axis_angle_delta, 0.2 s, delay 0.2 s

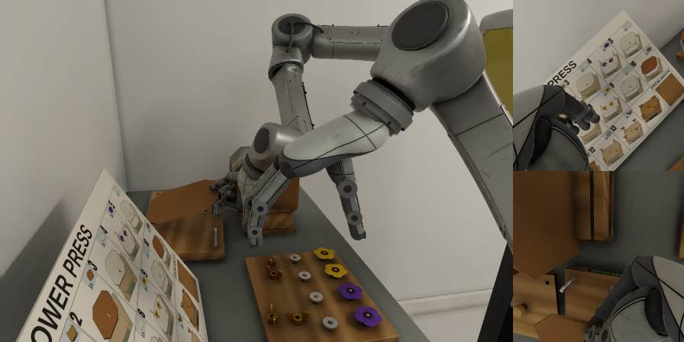R 661 -177 140, 83 -51 -23, -28 -2 -96, 0, tips 17 44 134, 18 58 135, 7 49 68, -11 47 60. L 519 218 257, 0 0 -100, -100 0 0, 104, tips 9 10 133, 25 -112 135, 6 -113 135, -11 -113 131. Base. Camera 599 571 454, -5 -94 -33, -100 5 2

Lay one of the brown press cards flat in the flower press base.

right position: -0.1 -0.2 -1.3; rotation: 0.46 -0.80 -0.39 1.3; thumb: 0.2 1.8 -0.7; index: 0.3 -1.8 -0.8; middle: 0.0 0.0 0.0; ring: 0.0 0.0 0.0
left position: 0.0 0.0 0.0
base: 0.0 0.0 0.0
